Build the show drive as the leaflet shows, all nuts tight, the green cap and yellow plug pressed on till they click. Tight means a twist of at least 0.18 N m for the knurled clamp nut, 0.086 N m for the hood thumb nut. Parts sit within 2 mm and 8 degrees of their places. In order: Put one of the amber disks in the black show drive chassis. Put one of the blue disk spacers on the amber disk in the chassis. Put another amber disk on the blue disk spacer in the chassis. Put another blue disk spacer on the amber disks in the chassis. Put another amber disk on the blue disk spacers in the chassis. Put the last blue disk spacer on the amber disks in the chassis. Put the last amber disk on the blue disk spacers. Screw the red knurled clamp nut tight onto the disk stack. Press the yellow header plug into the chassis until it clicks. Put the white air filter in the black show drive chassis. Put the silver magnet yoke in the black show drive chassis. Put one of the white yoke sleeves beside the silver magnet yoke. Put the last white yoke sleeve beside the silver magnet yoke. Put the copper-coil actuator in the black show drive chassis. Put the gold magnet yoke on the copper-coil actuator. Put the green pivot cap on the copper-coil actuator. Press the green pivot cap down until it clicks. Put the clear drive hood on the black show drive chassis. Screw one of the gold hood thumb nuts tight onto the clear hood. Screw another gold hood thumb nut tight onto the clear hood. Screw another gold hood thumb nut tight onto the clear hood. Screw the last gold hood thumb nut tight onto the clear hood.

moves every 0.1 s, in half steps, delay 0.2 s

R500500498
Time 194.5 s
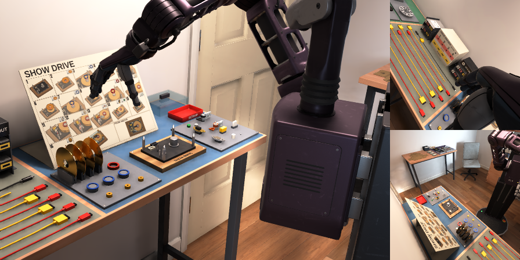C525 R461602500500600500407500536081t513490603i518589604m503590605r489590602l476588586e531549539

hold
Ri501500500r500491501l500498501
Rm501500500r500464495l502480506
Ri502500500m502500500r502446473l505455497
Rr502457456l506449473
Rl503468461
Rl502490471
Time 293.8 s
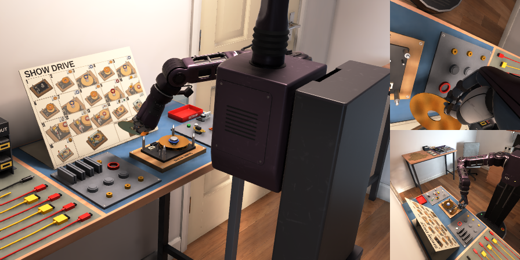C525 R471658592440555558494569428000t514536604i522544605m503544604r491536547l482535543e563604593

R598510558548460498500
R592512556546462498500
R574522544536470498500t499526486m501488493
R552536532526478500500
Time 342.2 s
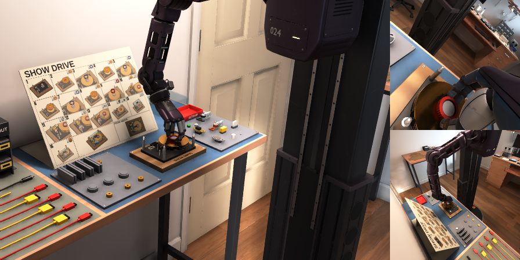C525 R491678616501600498553497415029t511518604i520560606m505559605r492535548l482534543e490570634

R504500498500620502500t507510499m500496499r500501499
R506500498500618502500
R508498498500618500500
R508498496498624500500t509510498m500501500e534508520
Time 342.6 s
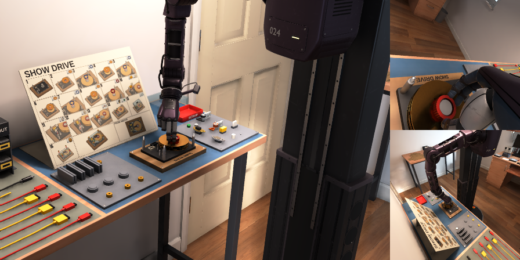C525 R490678617499600498473498404026t509518604i520559605m505555604r492536547l482535543e494569638

R508498496498628502500e532516516
R510500494500628502500m500499499
R506500492502630500500
R506500492500600498500i498494499
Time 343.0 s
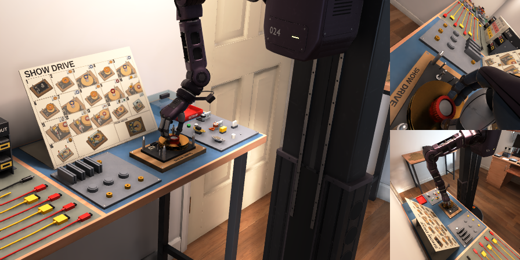C525 R490678618498600498414497448027t509518604i520559605m505556604r492536547l482535543e499570641

R504500492500550500500
hold
hold
hold
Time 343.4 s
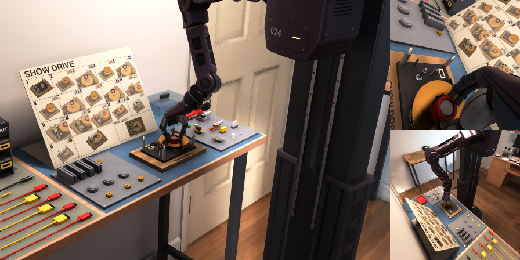C525 R491678618498600500400498501027t510517604i520559605m505556604r492536547l482535543e502574641

R500498490500498500500t506509499i499495499m500498500
R500498490500494500500t502503500i500498500m500499500
R500500490500482500500t499499500i500501500m500501500
R500500490500464500500t500497500i500503500m500503500
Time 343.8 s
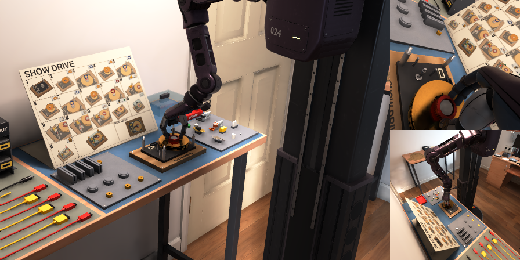C525 R491678618498600500400498500028t511517604i519559605m505556604r492536547l482535543e502574641

R500498490498434500500t500496500i500504500m500505500
R500498492498408500500
R502500496500394500500
R502500498500398500500t501501500i500502500m500503500r500499502l500499502
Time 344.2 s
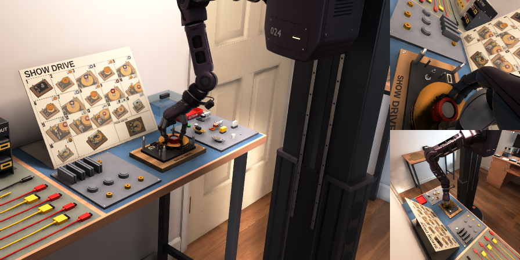C525 R491678617498600499408498460036t510513604i519563606m505560604r492536547l482535543e500571641

R504500498500434498500m500503501r500499503l500498505
R502498498500474500500t501501500
R502498496500496500500t501501500
Rr500500502
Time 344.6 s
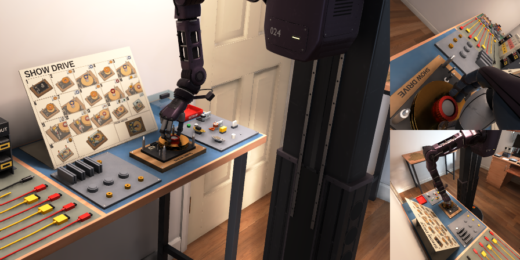C525 R491678617499600498437498422038t511513604i519565606m505563605r492535549l482533546e498569641

Rl501500501
Rt501505500i501495500m500495500r500499505l501500503
hold
R500500496t501505500i500494500m500495500
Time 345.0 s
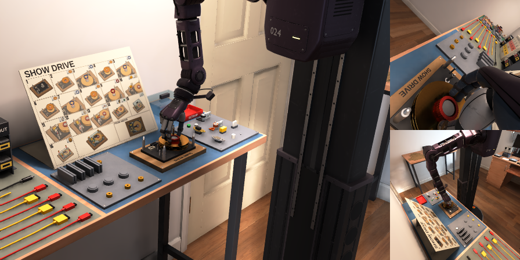C525 R491678617499600498437498422038t512514604i519565606m505564605r492535552l482533548e498569641

Rt500499500i500494500m500495500
R500498496500506500500t501505499i500497499m500498499
R500498496500518500500t502517496i499492498m500493497r500500498l500500498
R500500496500532500500t503529491i498488496m500489495
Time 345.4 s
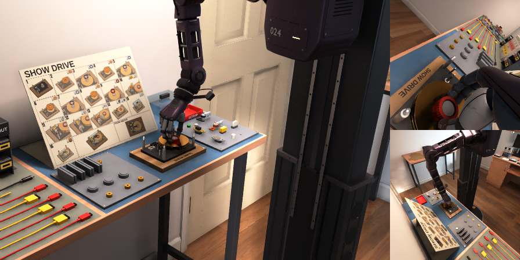C525 R491678617499600498437498422031t512515605i520559606m505558606r492534555l482533550e498569641

R500500496500544500500t504531490i498486496m500488495r500500497
R500498496500554500500i498486496m500487495l501500498
R498498496500556500500t507530490r500500498
R498498498500558500500t509530490r500500498l501500498
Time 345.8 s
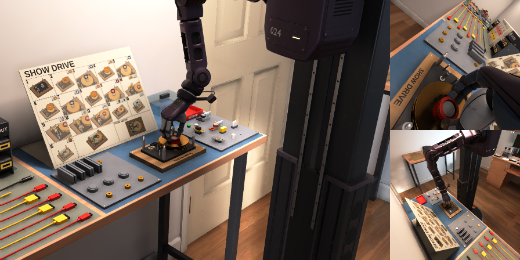C525 R491678617499600498417498444027t508518604i521558605m506558605r492534553l482533548e500570641

R500498498502558502500r500500498l500500498
R500498498502560500500t513530489r500500498l500500498
R500498498500560500500
R500498498500546500500t514530489i497487496m498486495r499500498l500500498
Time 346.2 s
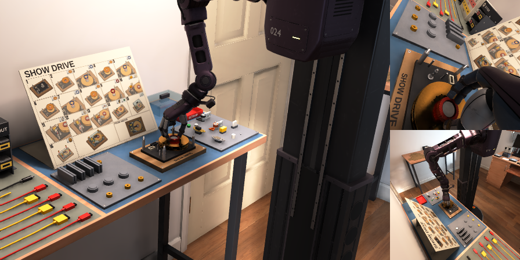C525 R491678617498600500402498480026t506519604i521557605m506558605r492534550l483533546e501572642

R500498496500524500500
Rt516529489i497486495r500501498l500501499
R500498494500502500500
hold
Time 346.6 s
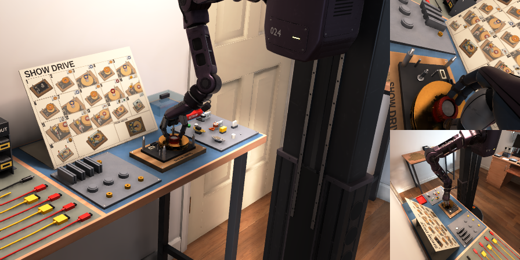C525 R491678617498600500400498501025t506519604i521558605m504556605r492534548l482533544e502574642

Rt513523493i497488497m500491497l500501499
R498498492t504508499i499496499m500497499l500500499
R498498492500496500500t499499500i500501500m500501500l500499500
R498498492500482500500t500497500i500503500m500503500l500499501
R498500494500464500500t501495500i500505500m500505500
R498500496500434500500t505494500i500506500m501508500r500500502l500500502
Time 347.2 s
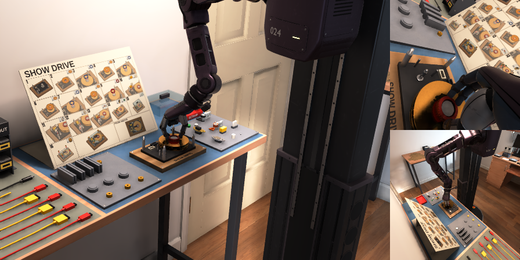C525 R491678617498600500400498499028t505517604i521560605m504557605r492535547l482533543e502574642

R500500498500408500500t507496500i499503500m501506500r500499505l500500502
R502500498500394500500t507499500m501503500r500499504l500501504
R502500498500400498500t503501500l501500504
R502498498500436498500t501502500r500500502
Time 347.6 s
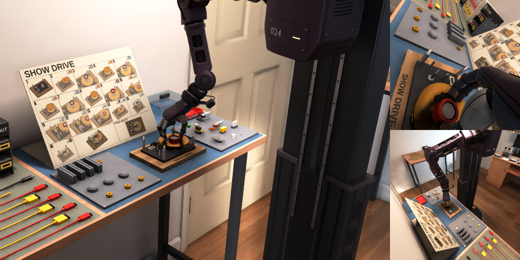C525 R491678617498600499413497451041t511512604i521565605m505565605r492534551l482533545e500570641

Rr499501503l500499502
R502498496500496500500
Rr500500502
hold
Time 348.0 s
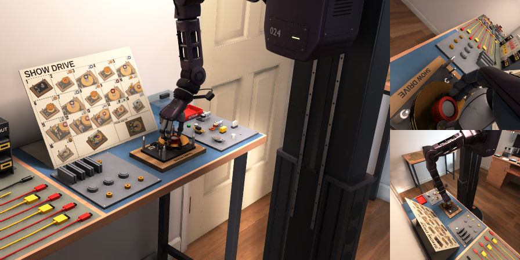C525 R491678617499600498437498422039t513513604i520565605m505565605r492534554l482533549e498569641

Rt500505500i500495500m500496500
hold
Ri500495500m500496500
Rt500498500i500495500m500496500
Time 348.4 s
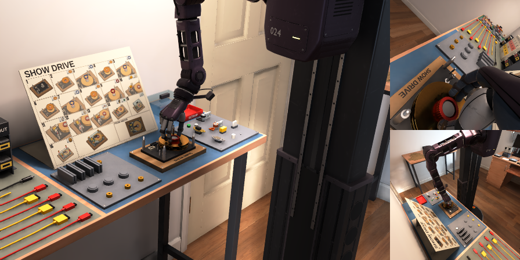C525 R491678617499600498437498422035t513515604i520562605m505563605r492534555l482533550e498569641

R500500496500506500500i500501500m500496500
R500500498500516500500i500501500m500496500
R500500498500532500500m500496500
R500498498500546500500t500507499i499496499m500498499
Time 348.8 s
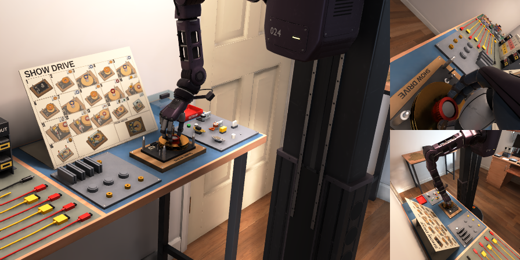C525 R491678617499600498433498425033t513514604i520560605m505558605r492534555l482533550e499569641

R500498498500554500500t501517497i499491498m500494497r500500498l501501498
R500498498502556500500t501519497i499491498m500493497
R500500498502556500500t503519496i499492498m500492497r500500497
R500500498502558500500t505522495i498490498m500490497l500500498
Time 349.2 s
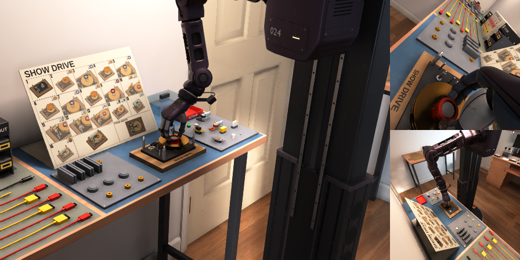C525 R491678617499600499412498452028t510516604i520558605m505557605r492534554l482533548e500570642

R500500498500558502500t508525493i498488497m500488496r500500498
R502498496500558502500t510528491i498486496m499487495r500500498l500500498
R502498494500546500500t512531489i498484495m499486494r500500498l500500498
Rt514534486i497482493m499484492r500500498
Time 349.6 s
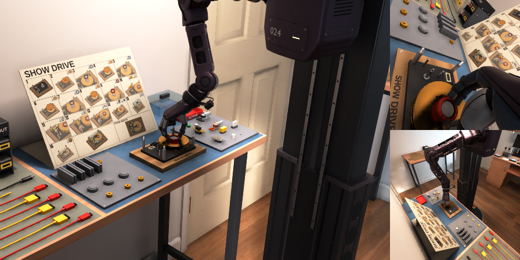C525 R491678617498600500401498486026t506518603i520557605m505556605r492534552l482533546e502572642

R500500494500508500500t515533487m500485493r500500498l500501498
Rt516532487i496481493r500501498
Rt517532486
Rt514526491i497486495m500489495
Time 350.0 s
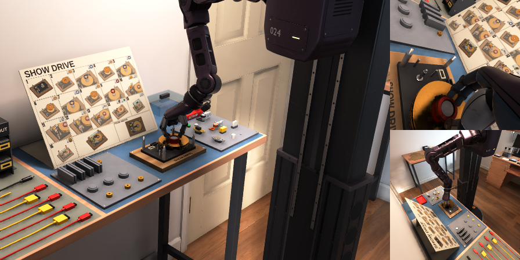C525 R491678618498600500400498501024t505520603i521557605m504555604r492534549l482534544e503574642

Rt505509499i499495499m500496499
R500498492t500499500i500501500m500501500r500499501
Rt500497500i500503500m500503500
Rt501495500i500505500m500504500
Rt505493501i500507500m500508500r500500502l500498502
Rt507495501i500504500m500508500r499501504l501498503
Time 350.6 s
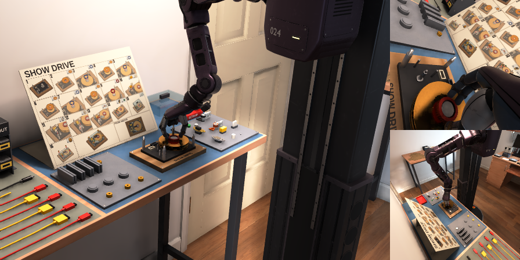C525 R491678617498600500400498501029t504517603i521560605m505558605r492534549l482535544e503574642

Rt506499501i499501500m500504500l500499504
Rr500500503l500500503
Rt502502500r500499502l500500502
Rr500500502
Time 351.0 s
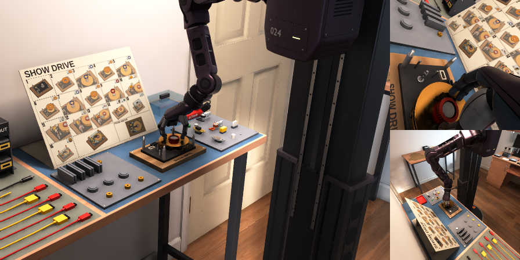C525 R491678617498600500400498501040t511513604i520564605m505565605r492534553l482533548e503574642

Rt501501500r500500502l500500502
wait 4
R498500496
hold
hold
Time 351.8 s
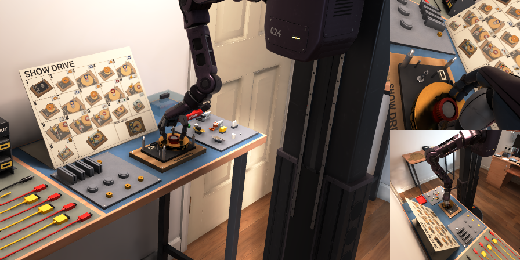C525 R491678617498600500400498501038t512514604i520564605m505565605r492534556l482533550e503574642

hold
Rt501501500
R500500498500496500500
R500500498500482500500
R500500498500464500500
R498500498500442500500
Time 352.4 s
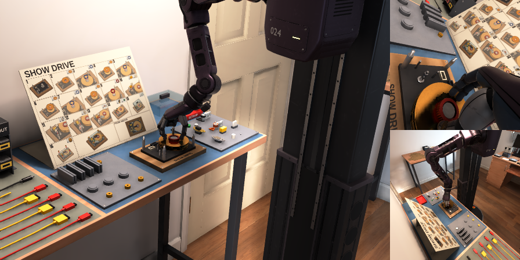C525 R491678617498600500400498499039t512513604i520564605m505565605r492534556l482533550e503574642

R498500498500424500500
R500500498500414500500
R500500496500412500500t499502500
R500498496500410500500
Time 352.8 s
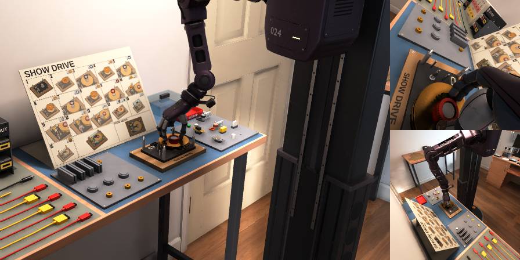C525 R491678617498600499413497451039t514513604i520564605m505565605r492534556l482533550e500571642

R500498498500416500500
R498500498502446500500
R500500498
hold
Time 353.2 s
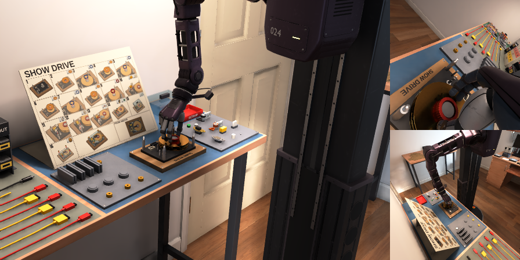C525 R491678617498600498448497414038t513514604i520564605m505565605r492534556l482533550e498569641

hold
hold
Rt499500500i500496500m501496500
Rt500499500
Rt500499500i500495500m500496500
